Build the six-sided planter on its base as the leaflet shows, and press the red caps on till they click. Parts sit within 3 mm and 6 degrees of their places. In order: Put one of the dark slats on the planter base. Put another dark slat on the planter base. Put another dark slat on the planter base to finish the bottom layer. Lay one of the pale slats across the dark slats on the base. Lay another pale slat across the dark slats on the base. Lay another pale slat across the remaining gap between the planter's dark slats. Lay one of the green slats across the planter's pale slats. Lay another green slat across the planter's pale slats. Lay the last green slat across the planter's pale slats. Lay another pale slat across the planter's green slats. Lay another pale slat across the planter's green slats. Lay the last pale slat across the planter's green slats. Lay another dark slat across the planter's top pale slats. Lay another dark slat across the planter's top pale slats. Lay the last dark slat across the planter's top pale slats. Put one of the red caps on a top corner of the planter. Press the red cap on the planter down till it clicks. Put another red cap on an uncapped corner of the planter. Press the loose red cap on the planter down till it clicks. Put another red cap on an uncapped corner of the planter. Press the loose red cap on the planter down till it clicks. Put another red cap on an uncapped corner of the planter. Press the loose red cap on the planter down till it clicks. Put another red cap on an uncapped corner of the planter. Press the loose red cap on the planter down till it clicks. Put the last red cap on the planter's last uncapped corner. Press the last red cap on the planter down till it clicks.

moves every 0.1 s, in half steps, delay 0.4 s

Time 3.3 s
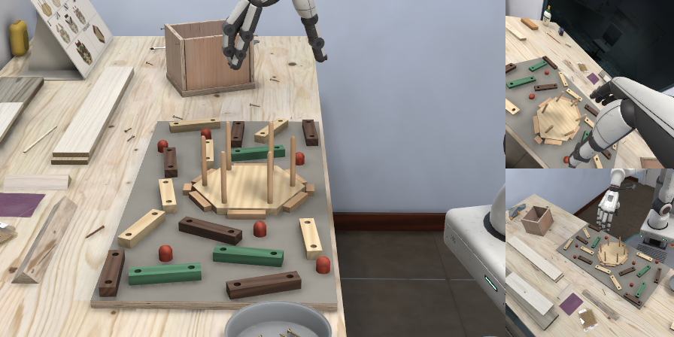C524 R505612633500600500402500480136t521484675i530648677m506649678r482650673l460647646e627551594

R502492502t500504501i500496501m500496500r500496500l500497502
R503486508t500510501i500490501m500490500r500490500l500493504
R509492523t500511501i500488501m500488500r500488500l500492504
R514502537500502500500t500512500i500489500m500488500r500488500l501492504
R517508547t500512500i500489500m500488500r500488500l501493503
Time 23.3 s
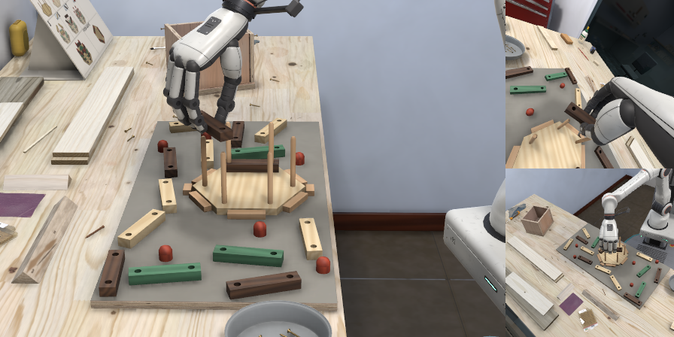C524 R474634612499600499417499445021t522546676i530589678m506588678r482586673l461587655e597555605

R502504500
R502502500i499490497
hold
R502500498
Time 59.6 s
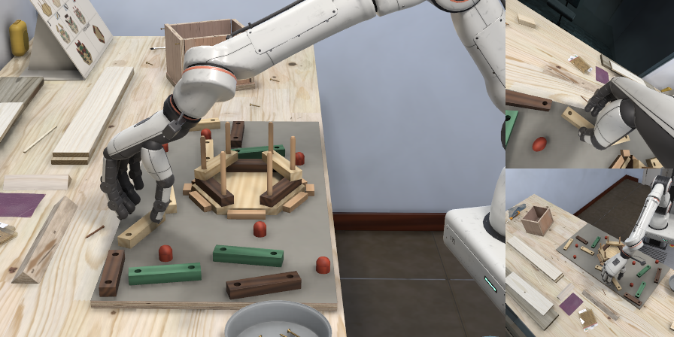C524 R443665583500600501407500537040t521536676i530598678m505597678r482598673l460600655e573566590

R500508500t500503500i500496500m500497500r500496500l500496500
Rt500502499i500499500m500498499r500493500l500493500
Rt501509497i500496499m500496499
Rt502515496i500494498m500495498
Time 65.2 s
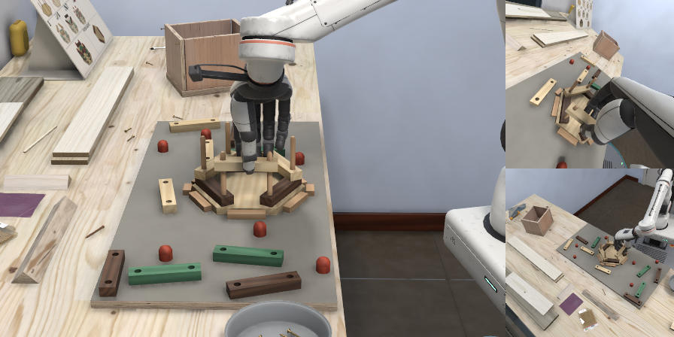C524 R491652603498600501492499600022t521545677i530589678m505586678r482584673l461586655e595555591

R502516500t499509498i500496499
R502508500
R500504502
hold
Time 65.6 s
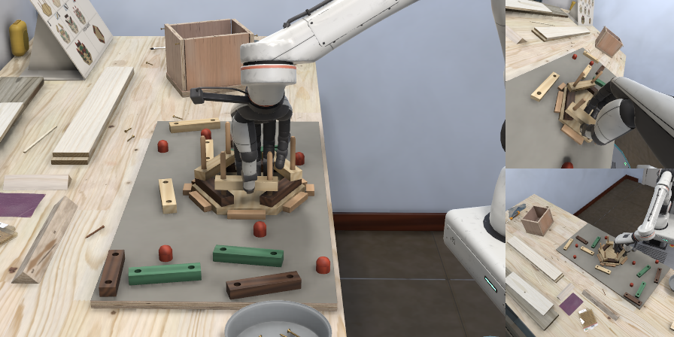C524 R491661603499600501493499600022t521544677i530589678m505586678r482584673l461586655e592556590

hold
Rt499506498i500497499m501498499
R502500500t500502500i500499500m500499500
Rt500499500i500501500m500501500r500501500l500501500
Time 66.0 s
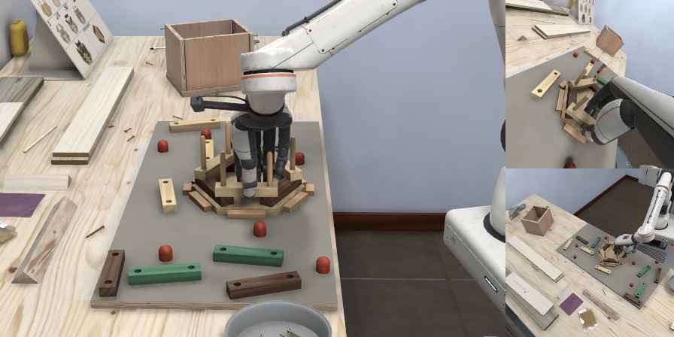C524 R491662603498600501492499600023t521543677i530589678m505587678r482584673l461586655e591556590

Rt500499500i500502500m500501500r500502500l500502500
R502496502t500498500i500502500m500502500r500503500l500503500
R502488502t500498500i500503500m500503500r500503500l500503500
R502470500t500495500i500505500m500507500r500507500l500507500
R500452500t500494500i500506500m500509500r500511500l500512500
R500428500i500504500
R502414498m500503500
R503416478500502500500
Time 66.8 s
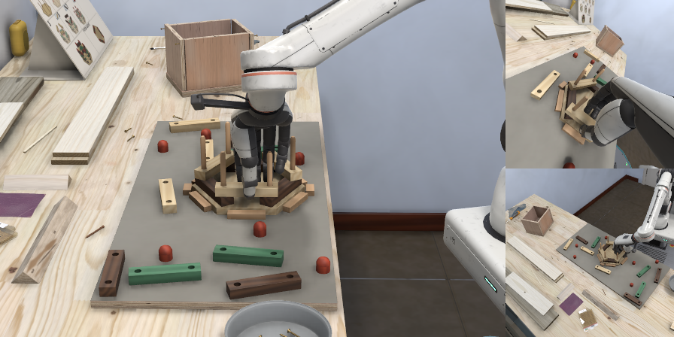C524 R491658603498600501492499600033t521539677i530594678m505593678r482591673l461593655e593556591

R503436456500506498500
R501476428500508498500
R500520410500510498500
R502544404500510498500
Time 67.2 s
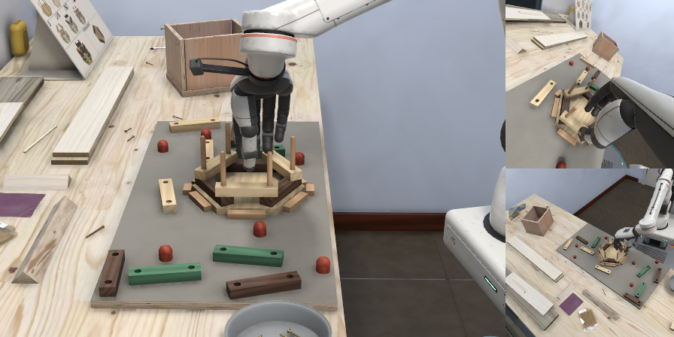C524 R491643601498600501493499600040t521536677i530597678m505598678r482598673l461601655e598554591

R502552406498510500500
R502556408498510500500
R503556416498510498500
R503556426496508498500
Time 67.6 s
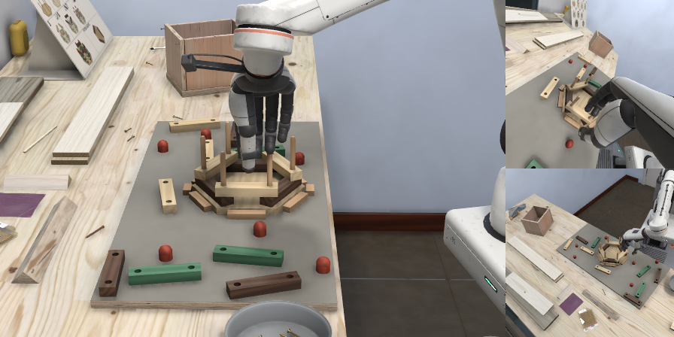C524 R491643583499600502500498600040t521536677i530597678m505598678r482598673l461601655e591557585

R502552440496506500500
R503544460
R502534476498502500500
R501522490
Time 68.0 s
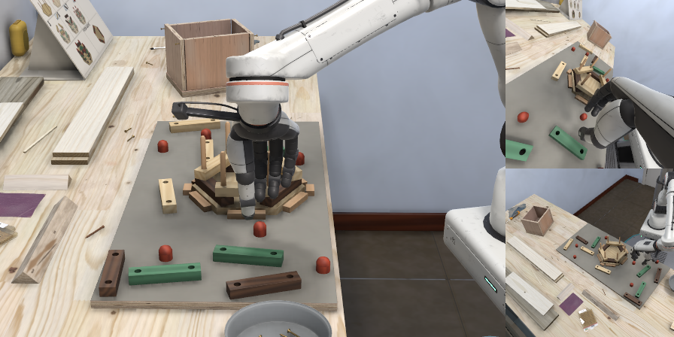C524 R491656564500600502508498600040t521536677i530597678m505598678r482598673l461601655e582563576

R502514498
R502508502
hold
R502500502
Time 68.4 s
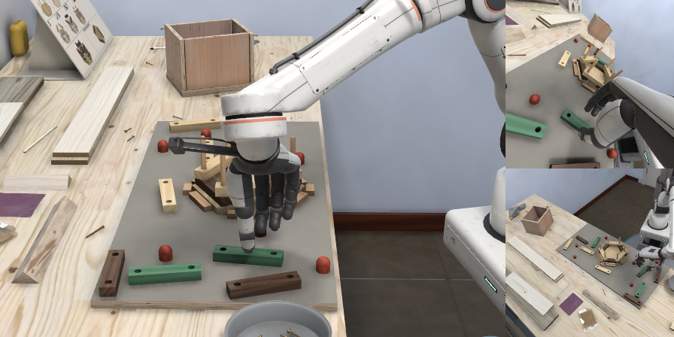C524 R491664557500600502510499599040t521536677i530597678m505598678r482598673l461601655e578566572

hold
hold
hold
R502516502498502502500t500507500i500495500m500493499r500494500l500494500
R502532502i500490500m500489499r500489500l500489500
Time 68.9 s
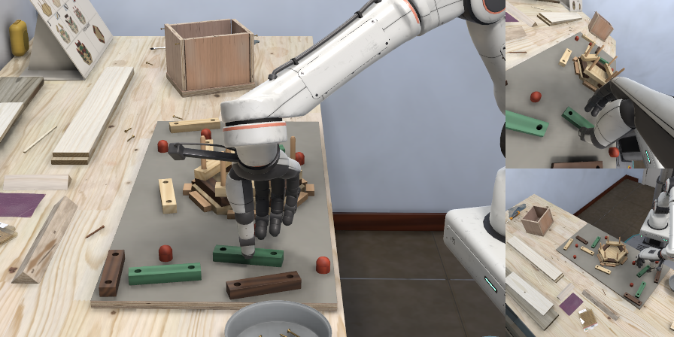C524 R492665557500600501510499600040t521536677i530597678m505598678r482598673l461601655e578566572

R502528502t500506500i500490500m500494500r500494500l500495500
R502516500t501500500i500495500m500495500r500495500l500495500
R502506500t501503499i500500499m501500500r500495500l500495500
R502504502t501510497i500497498m500498499
R502504502t502516496i499493498m500497499
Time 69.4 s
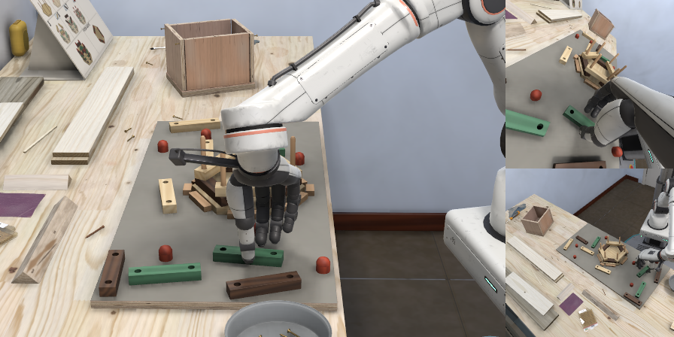C524 R492670557499600500511500599026t521542677i530590678m505589678r482590673l461593655e577567572

Rt501517495i499492498m500497498r500497499
Rt501516496m500497499
R502500504i500492498m500496499r500497499l500499500
R504482504
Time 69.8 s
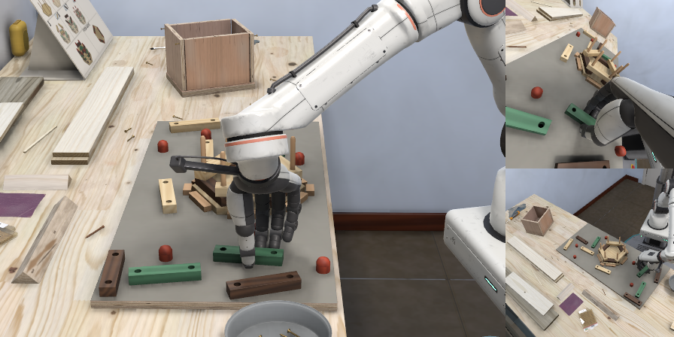C524 R492671557499600500511500599022t521544676i530588677m506588677r482586673l461588655e577567572

R504460506
R502432524500498500500
R501422548t500513496
R502426568500496500500
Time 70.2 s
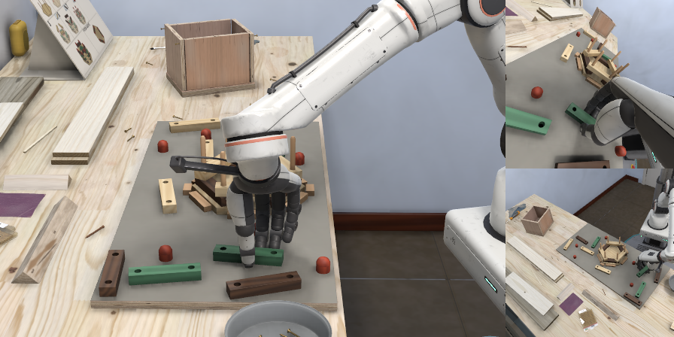C524 R492668557499600500511500599021t522546676i530589678m505587678r482585673l461586655e577567572

R503434582500496498500
R502440592500494500500
R504446596502494500500
R504452598502496500500
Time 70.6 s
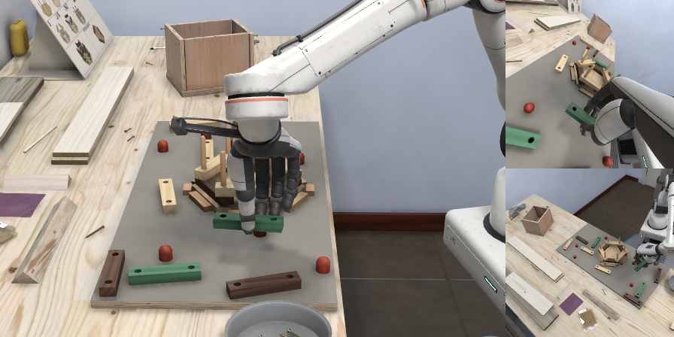C524 R492655566499600500509501600021t522545676i530588678m505587678r482585673l461586655e584562578

R504456600502496500500
R504462600502496500500
R503464602504496500500
R501468604504494500500
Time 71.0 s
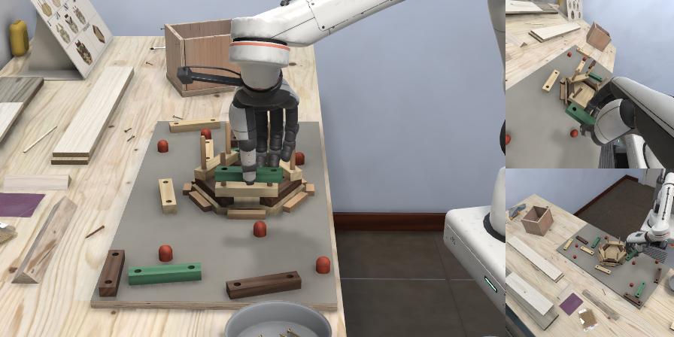C524 R492643587499600499504501600021t522545676i530588678m505587678r482585673l461586655e592556587

R503474608502494500500
R503480606502496500500
R503486604504496500500t499513497
R502500594504496502500
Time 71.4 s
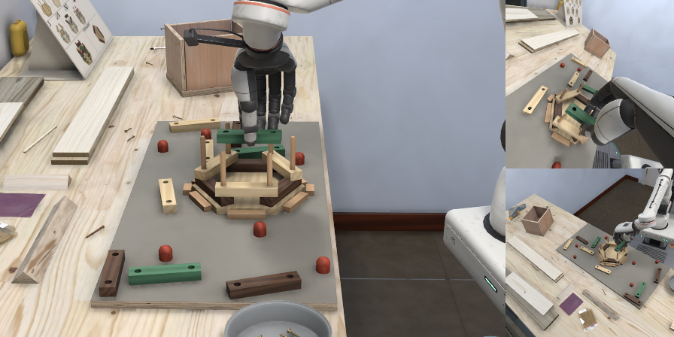C524 R492635610499600499500501600021t522545676i530588678m505587678r482585673l461586655e599554593

R501514580
R501524550
R502528528502500500500t499512497i500493498m501497499
R501522510t499511497
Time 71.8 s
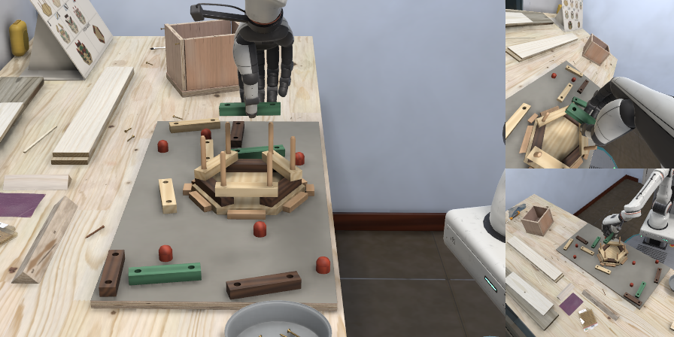C524 R493632632500600499497500600021t521545676i530588678m505587678r482585673l461586655e602553598

R502514502t498511497
R500508498i499494498m500498499
R500504498t498510497
hold
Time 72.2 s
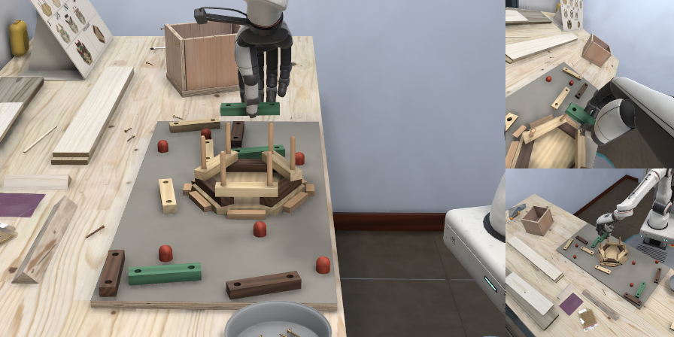C524 R493638640500600500496500600021t521545676i530588678m506587678r482585673l461586655e601553599

R502502500
Rt499512497m500497499
Rt499513496i500493498
Rr501497499
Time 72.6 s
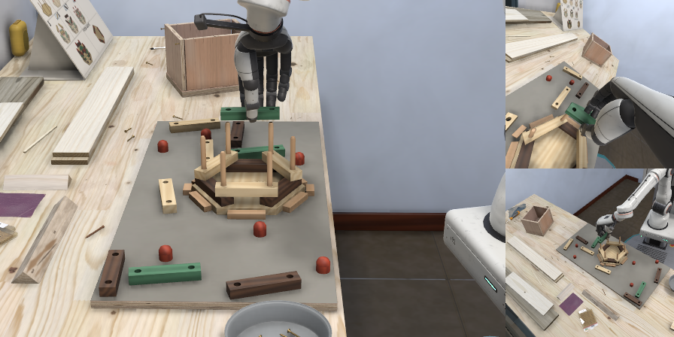C524 R493639640499600500496500600021t521544676i529588677m506587677r482585673l461586655e600554599

hold
hold
R498500500t499514496
R496502498498502500500m500496498
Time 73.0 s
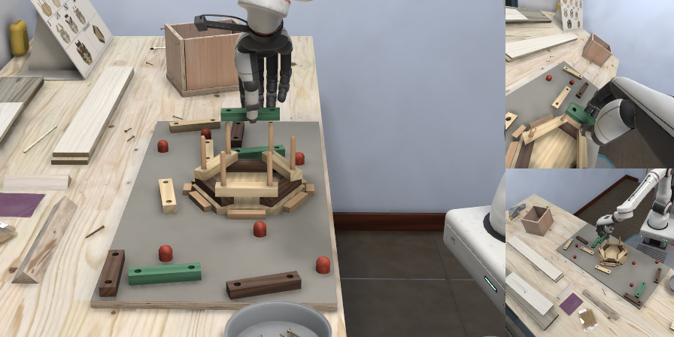C524 R493640640499600500496500600021t521545676i530588677m506587677r482585673l461586655e600554599

R498506498i500492498
R502510500500502502500
R502512500
R502514500
R502520500
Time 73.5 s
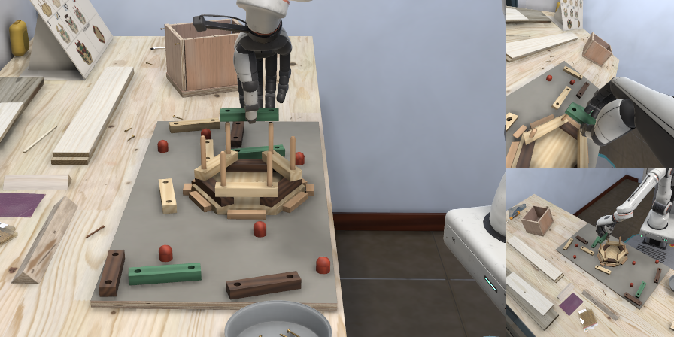C524 R492640640499600500497500600021t521545676i530588677m506587677r482585673l461586655e599554599

R502526500
R502536500
R500544500
R502544500
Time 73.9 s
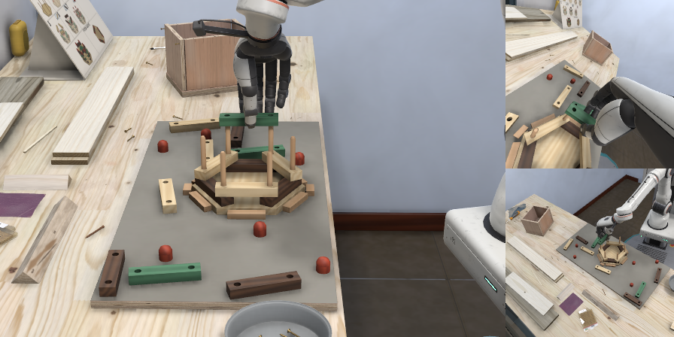C524 R492643640499600500498500600021t521545676i530587678m506587677r482585673l461586655e599554599

R502538500
R500524500
R502516500
R502508500
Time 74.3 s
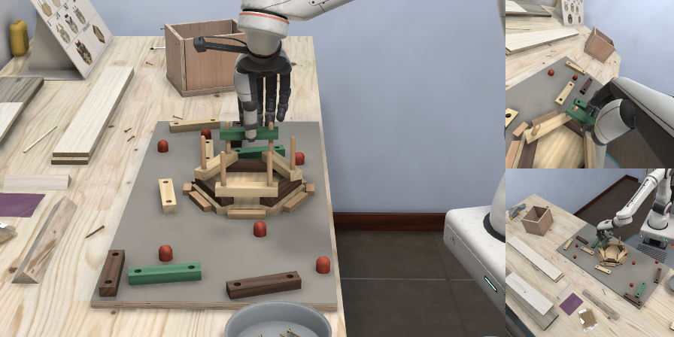C524 R492652640499600500498500600021t521545676i530588678m506587677r482585673l461586655e596555599

R500504500
R500502500
hold
hold
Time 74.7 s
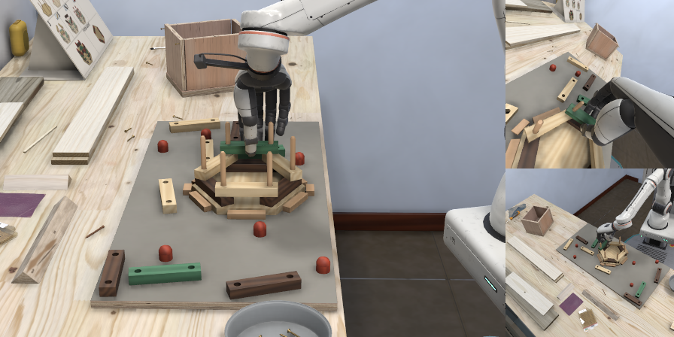C524 R492658640499600500498500600021t521545676i530588678m506587677r482585673l461586655e594555599

R502500500t500507498i500497499m500498499r500498499
Rt499500500i500499500m500499500r500499500
R502498500t500499500i500501500m500501500r500501500l500501500
Rt500499500i500502500m500502500r500502500l500502500
R502494500t500499500i500503500m500503500r500503500l500503500
R502488500t500498500i500503500m500503500r500503500l500503500
R500472500t500494500i500506500m500507500r500511500l500511500
R500456500i500506500m500507500l500511500
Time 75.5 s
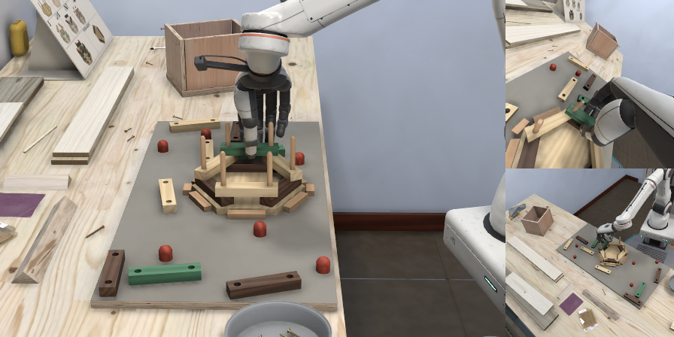C524 R492658640499600500498500600025t521542676i530589678m506588677r482586673l461587655e594555599

R502430500
R504420506500498498500t501498500l500503500
R508462537500490498500
R512516569500480500500
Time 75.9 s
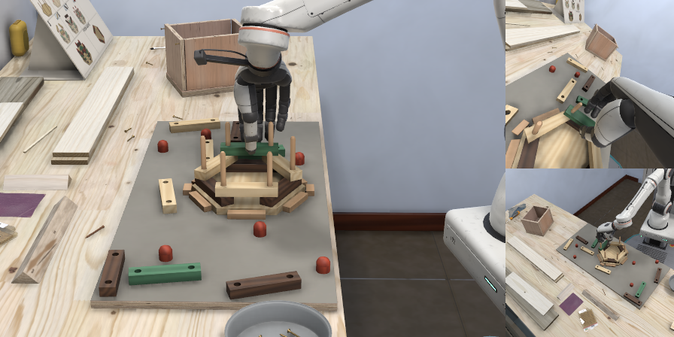C524 R492652640498600500498500600036t521537676i530595678m506595677r482596673l461598655e596555599

R515554583500476500500
R515562577502478500500
R514562567502482502500
R511556553502486502500
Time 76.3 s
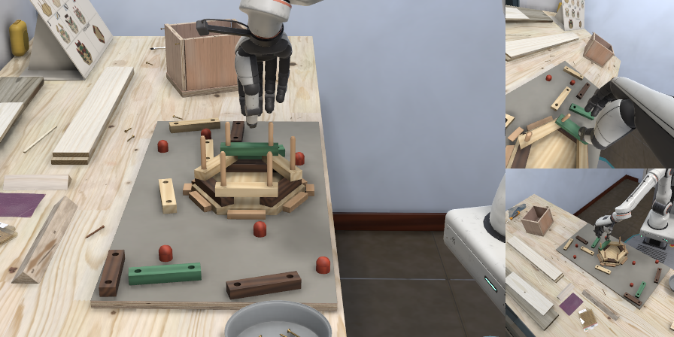C524 R493646650500600500487500599040t521536676i530597678m506597677r482598673l461601655e601553600

R508546535504490502500
R505536518
R504524506502498502500
R502514502
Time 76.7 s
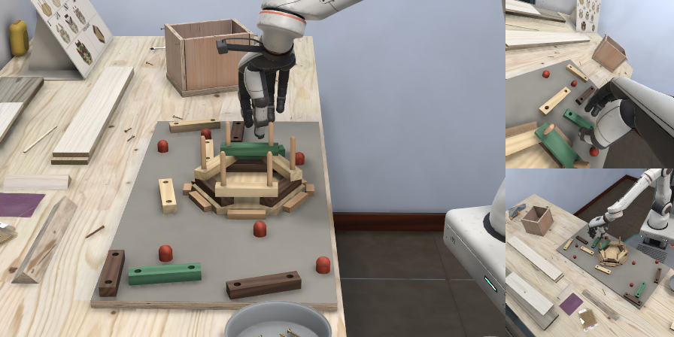C524 R495659664500600500474500597040t521536676i530597678m506597677r482598673l461601655e600554604

R502508500
R502504500
hold
hold
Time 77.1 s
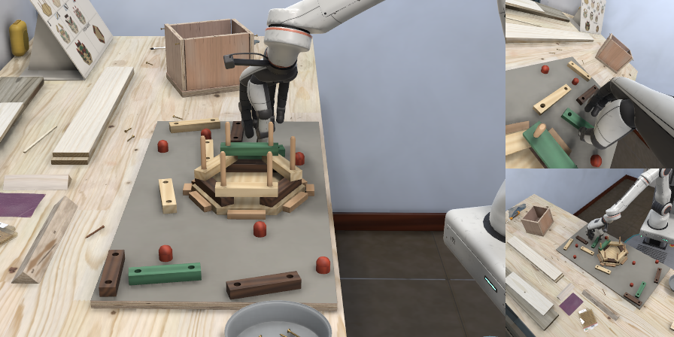C524 R496664665499600501472499596040t521536676i530597678m506597677r482598673l461601655e598554605

hold
R502518498500502498500t500505500i500495500m500495500r500494500l500494500
R502534498t500511500i500490500m500490500r500489500l500489500
R502534498t500503500i500499500m500501500r500495500l500495500
R502520500t500508498i500497499m500500499r500497500l500497500
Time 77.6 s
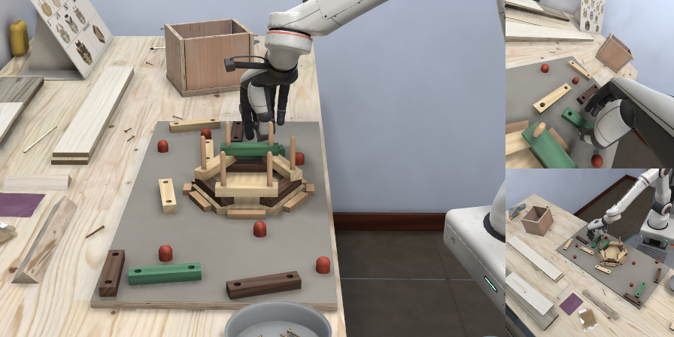C524 R496665665499600501473499596040t521536676i530597678m506597677r482598673l461601655e598554605

R502510500t500498500i500496500m500496500r500498500l500498500
Rt501504499i500497499m500497500
R502506500t501510498i500495499m500498500r500498500
Rt502517496i499494498m500499499l500499500
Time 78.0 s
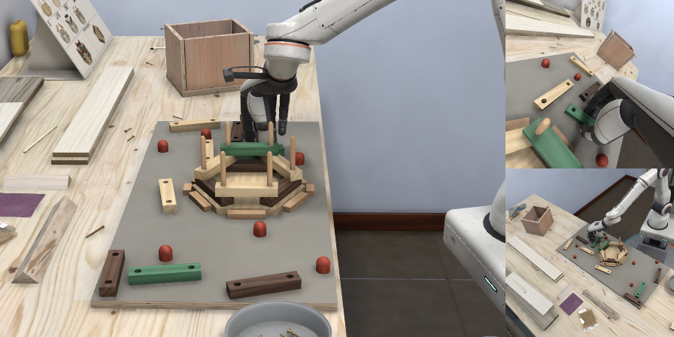C524 R496671665500600501473499596028t521542676i530592678m505593677r482590673l461593655e595555606

Rt502516496
R502502502i499493498m500497499r500496499l500498500
R502486502i500492498
R502464500
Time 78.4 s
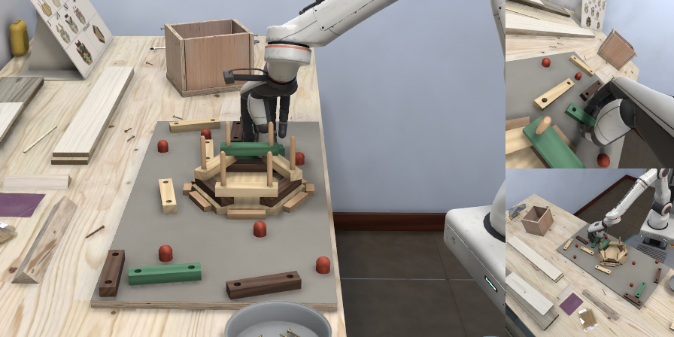C524 R496671665500600500473499596024t521544676i530588677m505589677r482587673l461590655e595555606

R502434494500492500500i500491498
R503414488500484500500
R506408476500478500500
R508410462500474500500t500514496i500490497
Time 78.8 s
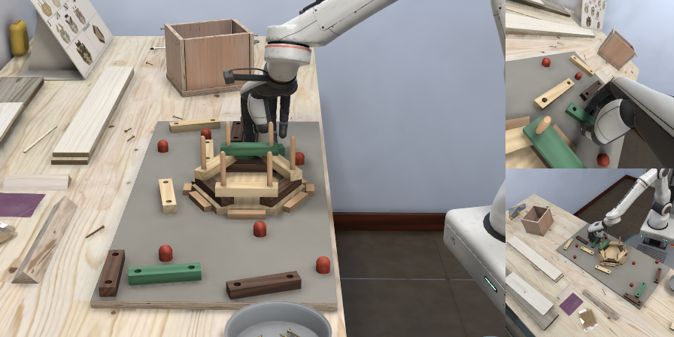C524 R496669665500600501473499596021t522546676i530589678m505588677r482586673l461588655e597555605

R511418447500470500500
R514430435500466500500
R515446427498466500500
R515458421498466500500
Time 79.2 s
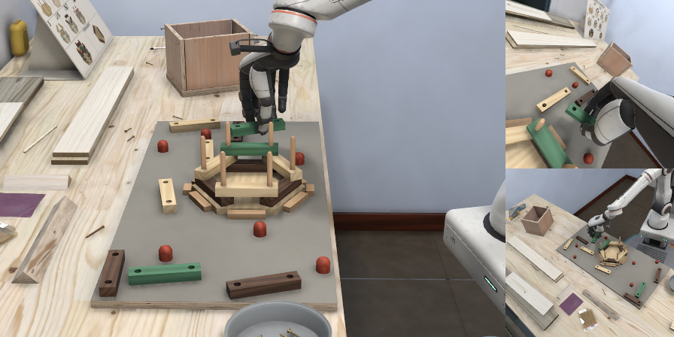C524 R497651661500600501461499592021t522546676i530589678m505588677r482586673l461588655e609552601

R515472415498466498500
R516480411498464498500
R518490409496464500500
R520498407496466500500
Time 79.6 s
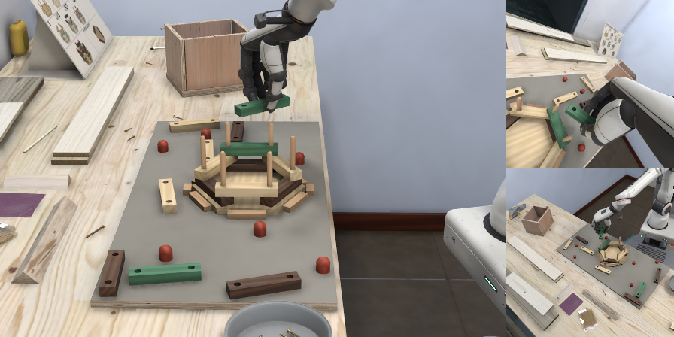C524 R500637646499600502439498580021t522546676i530588678m505588677r482586673l461588655e624551596

R517508417498472500500
R513516427498476500500
R509520448496484500500
R506522468496492498500
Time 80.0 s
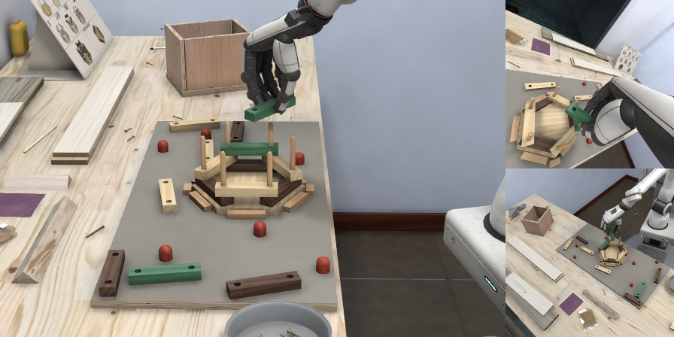C524 R503633627499600502420498561021t522546676i530588678m505588677r482586673l461588655e635552595

R503520486
R502514496
R500508500
R500504500498500502500
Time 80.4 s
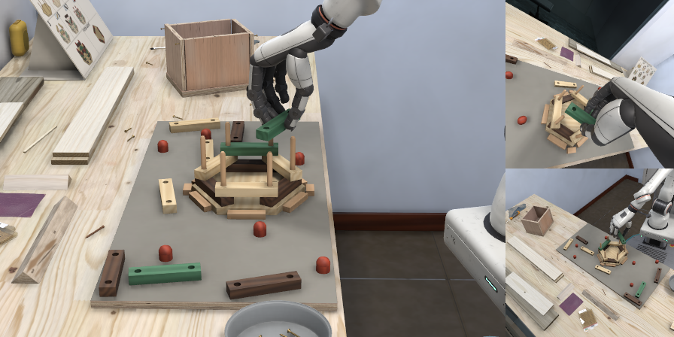C524 R506637613499600502412499547021t522546676i530588678m505588677r482586673l461588655e639553596

R500504500
hold
hold
hold
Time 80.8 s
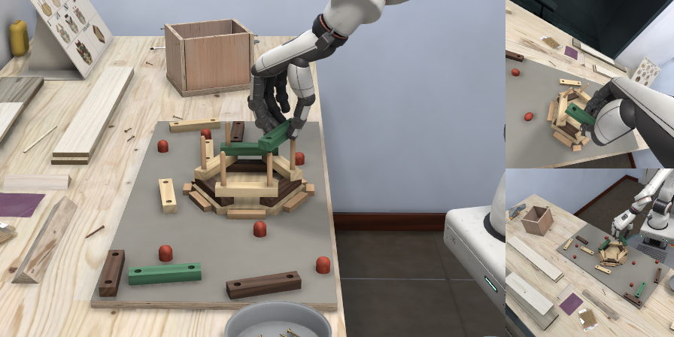C524 R506639612500600501412499547021t522546676i530588678m505588677r482586673l461588655e639553596

hold
hold
Rt499514496r501497499l500499500
R500502500
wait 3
